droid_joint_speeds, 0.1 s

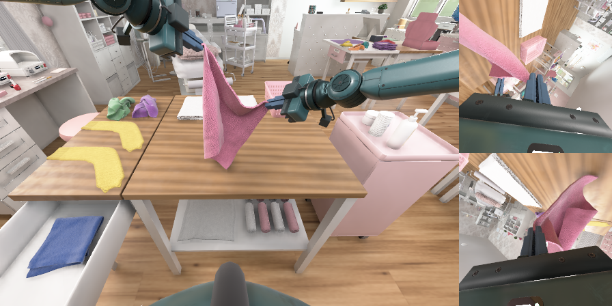R joints 128 36 -142 97 155 -1 -76, 622 -121 1043, 67 57 -47, -72 38 -57, 3. L joints 137 32 -124 90 107 -27 -47, 619 80 1197, 73 -48 -49, 56 1 83, 2. Torso joints 343. Base. Head 0 40. Camera 114 0 1281, 77 0 -64, 0 -100 0

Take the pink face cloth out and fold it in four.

[0.19, -0.06, -0.16, 0.08, -0.06, 0.04, -0.01, 1.00, 0.06, -0.01, -0.08, 0.05, -0.08, -0.02, 0.09, 1.00, 0.000, 0.000, 0.000, 0.00, 0.00, 0.00]
